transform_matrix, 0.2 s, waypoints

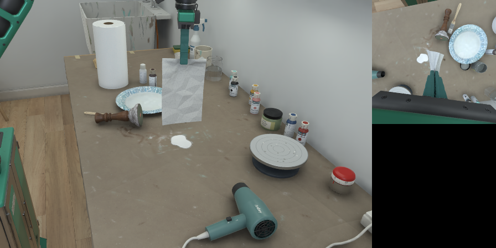R 931 30 1027, 0 -1 -100, 30 95 -1, 2. Camera 562 -934 1400, 32 80 -51, 94 -35 4
matrix: -0.952 0.305 -0.003 0.931 0.305 0.952 -0.007 0.030 0.001 -0.007 -1.000 1.027; gripper: 0.002

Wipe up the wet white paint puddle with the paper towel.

matrix: -0.938 0.346 0.002 0.937 0.346 0.938 -0.001 0.039 -0.002 0.000 -1.000 1.027; gripper: 0.000
